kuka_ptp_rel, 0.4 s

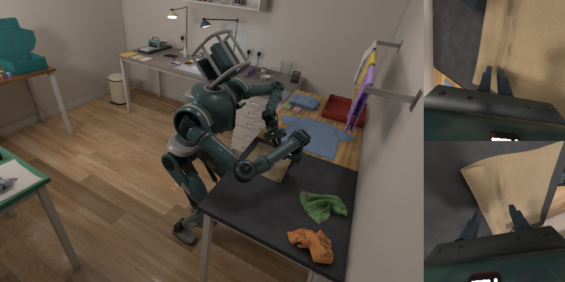R joints 67 7 -59 80 -100 107 159, 443 30 818, -25 21 -95, -97 0 25, 62. L joints 83 61 -99 142 41 -67 -3, 392 155 798, 56 -22 -80, -82 0 -58, 14. Torso joints 250. Base. Camera 576 -1010 1592, -39 73 -57, 86 50 6

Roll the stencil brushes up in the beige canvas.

L: PTP_REL {A1 0.84, A2 0.97, A3 0.71, A4 1.46, A5 1.39, A6 -0.78, A7 -0.22}
